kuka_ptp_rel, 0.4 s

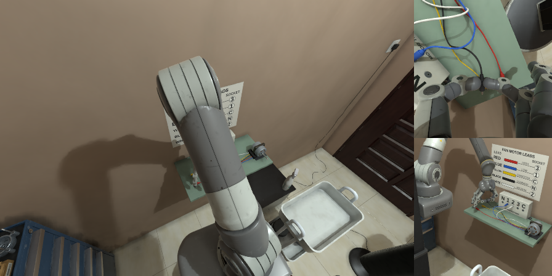R joints -20 31 -27 129 -138 -27 1, 484 -31 78, 6 -1 -100, -87 49 -6, 3, tips 0 -16 157, 30 95 176, 0 10 160, -30 95 176. Torso joints 909. Base. Camera 15 128 858, 64 -24 -73, -35 -94 0

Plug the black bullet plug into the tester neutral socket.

PTP_REL {A1 -8.29, A2 2.23, A3 -9.00, A4 0.24, A5 3.33, A6 2.02, A7 18.73}
GRIP(0.0)
